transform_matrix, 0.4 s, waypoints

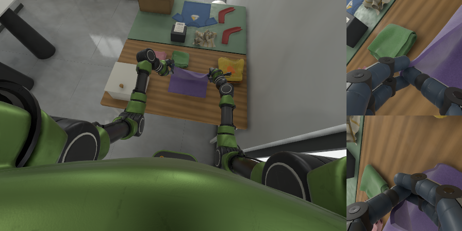R 694 -147 130, 67 18 -72, -62 -38 -68, 0, tips 0 0 142, 12 -3 143, -12 5 147. L 693 109 165, 72 -34 -60, -68 -51 -53, 0, tips 0 6 144, 12 -2 147, -12 2 146. Base. Camera 90 8 871, 35 5 -93, 15 -99 0
right matrix: 0.400 -0.621 0.673 0.694 -0.905 -0.385 0.183 -0.147 0.145 -0.683 -0.716 0.130; gripper: 0.000; thumb: 0.000 0.000 0.142; index: 0.012 -0.003 0.143; middle: -0.012 0.005 0.147
left matrix: 0.122 -0.681 0.722 0.693 -0.792 -0.505 -0.343 0.109 0.598 -0.530 -0.601 0.165; gripper: 0.000; thumb: 0.000 0.006 0.144; index: 0.012 -0.002 0.147; middle: -0.012 0.002 0.146
base: 0.000 0.000 0.000

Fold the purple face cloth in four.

right matrix: 0.400 -0.623 0.672 0.699 -0.905 -0.385 0.182 -0.148 0.145 -0.681 -0.718 0.125; thumb: 0.000 0.024 0.125; index: 0.012 -0.020 0.133; middle: -0.012 -0.021 0.132
left matrix: 0.124 -0.683 0.720 0.699 -0.793 -0.504 -0.341 0.109 0.596 -0.529 -0.604 0.160; gripper: 0.001; thumb: 0.000 -0.023 0.125; index: 0.012 0.023 0.132; middle: -0.012 0.024 0.131
